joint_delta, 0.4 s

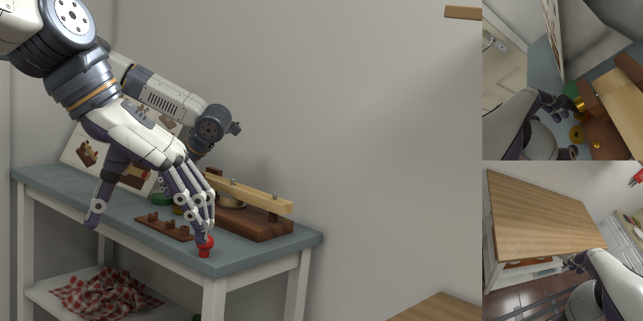R joints -31 118 30 128 -109 52 -113, 488 -282 1161, 0 0 -100, 100 0 0, 96, tips 15 -12 123, 21 106 124, 4 106 125, -13 107 122, -28 104 102. L joints 71 60 -94 68 71 -99 151, 470 567 931, 0 0 -100, 77 -63 0, 42, tips 15 -18 124, 24 -75 125, 6 -76 126, -10 -40 66, -21 -39 60. Torso joints 811. Base. Camera 562 -963 1409, 3 97 -24, 100 -1 8

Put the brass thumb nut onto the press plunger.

R501498499501499501500500 L464476501463497537500501t500501500i500499500m500500500r500500499l500500500 B500500500
